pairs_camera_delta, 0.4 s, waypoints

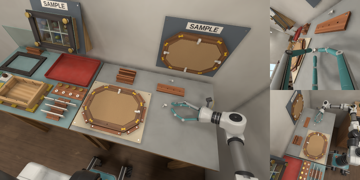R 229 96 775, -76 -18 63, 36 70 62, 26, tips 0 -20 200, 17 10 199, -17 10 200. Base. Camera 1583, 1 -55 -84

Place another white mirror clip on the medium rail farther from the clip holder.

position x=-10 y=+10 z=-9 rotation rx=+0.5 ry=+6.4 rz=+11.7 grip=+1 index index_x=+0 index_y=+0 index_z=+0 middle middle_x=+0 middle_y=+0 middle_z=+0 | base forward=+0 left=+0 turn_left=+0.0
